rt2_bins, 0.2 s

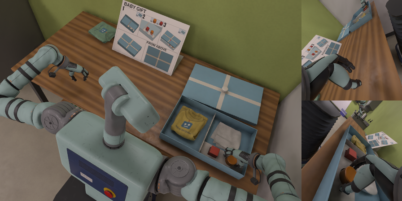R 369 -420 34, 2 6 -100, 33 94 6, 54, tips 12 6 104, 18 73 105, 3 72 105. L 339 415 103, 0 0 -100, -66 75 0, 32, tips 13 -17 105, 18 -62 106, 3 -62 105. Base. Camera -125 -200 994, 51 22 -83, 49 -87 7

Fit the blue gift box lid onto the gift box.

0 128 128 134 128 128 127 82 128 128 128 128 128 128 128 128 128 128 128 128 128 128 128 152 128 128 128 128 128 128 128 128 128 128 128 128
